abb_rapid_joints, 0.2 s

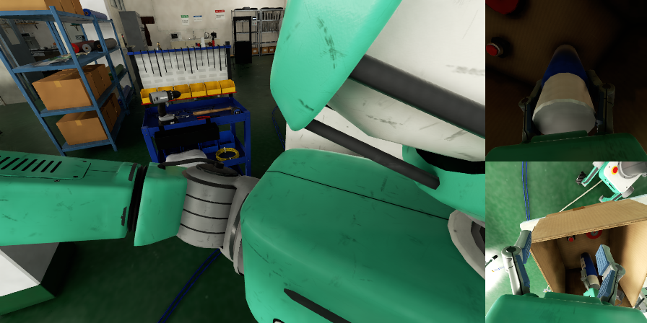R joints 121 42 81 108 115 94 -139, 445 -218 293, 0 0 -100, -40 91 0, 95. L joints 122 -14 24 63 -15 -60 32, 599 29 132, 0 0 -100, 0 100 0, 59. Torso joints 245. Base. Camera 190 -132 555, -71 -42 -56, -49 87 -3
T_ROB_R: MoveAbsJ [120.7,41.7,80.8,107.8,114.8,93.9,-138.7], vmax, fine, tool0;
T_ROB_R: g_MoveTo 95.5;
T_ROB_L: MoveAbsJ [122.3,-14.0,23.9,63.0,-14.8,-59.5,32.1], vmax, fine, tool0;
T_ROB_L: g_MoveTo 58.8;
Set_torso [245.1];
Set_base [0.0,0.0,0.0];

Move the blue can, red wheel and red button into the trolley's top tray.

T_ROB_R: MoveAbsJ [120.6,41.5,80.7,107.7,114.8,93.9,-138.7], vmax, fine, tool0;
T_ROB_L: MoveAbsJ [122.0,-14.0,23.7,63.0,-14.8,-59.4,32.1], vmax, fine, tool0;
T_ROB_L: g_MoveTo 49.1;
Set_base [0.0,0.1,0.0];
